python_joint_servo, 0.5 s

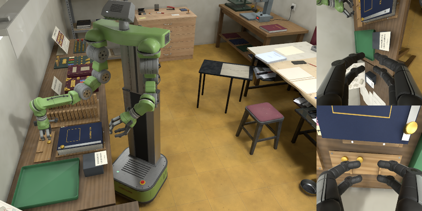R joints 15 0 58 48 46 -130 -14, 539 -328 81, 4 -3 -100, 70 71 0, 34, tips 19 -25 131, 18 25 131, -18 25 130, -18 -24 130. L joints 26 -35 80 85 102 -138 0, 472 185 278, 46 -59 -67, -41 52 -75, 20, tips 18 18 147, 18 -18 146, -18 -18 146, -18 18 147. Torso joints 759. Base. Camera 1285 895 1208, -72 -38 -58, -46 89 -1
right.servo_j([0.267, -0.003, 1.013, 0.834, 0.796, -2.262, -0.247])
right.gripper.move(0.034)
right.move_thumb(0.019, -0.025, 0.131)
right.move_index(0.018, 0.025, 0.131)
right.move_middle(-0.018, 0.025, 0.130)
right.move_ring(-0.018, -0.024, 0.130)
left.servo_j([0.457, -0.616, 1.396, 1.477, 1.784, -2.402, -0.007])
left.gripper.move(0.020)
left.move_thumb(0.018, 0.018, 0.147)
left.move_index(0.018, -0.018, 0.146)
left.move_middle(-0.018, -0.018, 0.146)
left.move_ring(-0.018, 0.018, 0.147)
torso.move(0.759)
base.move(0.000, 0.000, 0.000)

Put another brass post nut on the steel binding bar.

right.servo_j([0.337, 0.087, 0.795, 0.928, 0.796, -2.197, -1.240])
right.move_index(0.018, 0.026, 0.131)
right.move_middle(-0.018, 0.024, 0.130)
left.move_index(0.018, -0.018, 0.147)
left.move_middle(-0.018, -0.018, 0.147)
